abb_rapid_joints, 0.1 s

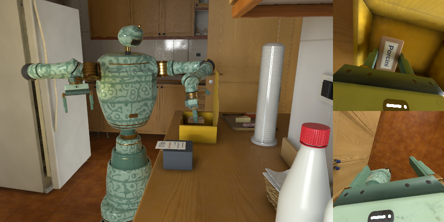R joints 125 86 -107 138 -127 100 -158, 384 -338 151, 34 1 -94, 1 -100 -1, 110. L joints 106 44 -107 102 114 -99 -33, 510 252 63, 10 15 -98, 85 -52 0, 55. Torso joints 321. Base. Camera 1652 -420 451, -89 38 -25, 40 92 0
T_ROB_R: MoveAbsJ [125.1,85.9,-107.2,138.4,-126.9,99.6,-158.0], vmax, fine, tool0;
T_ROB_R: g_MoveTo 110.0;
T_ROB_L: MoveAbsJ [105.7,44.3,-106.6,101.9,114.3,-99.1,-33.1], vmax, fine, tool0;
T_ROB_L: g_MoveTo 54.5;
Set_torso [321.1];
Set_base [0.0,0.0,0.0];

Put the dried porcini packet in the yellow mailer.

T_ROB_L: MoveAbsJ [101.9,44.5,-106.8,100.9,109.9,-96.0,-33.9], vmax, fine, tool0;
T_ROB_L: g_MoveTo 53.1;
Set_base [0.0,-0.1,0.0];
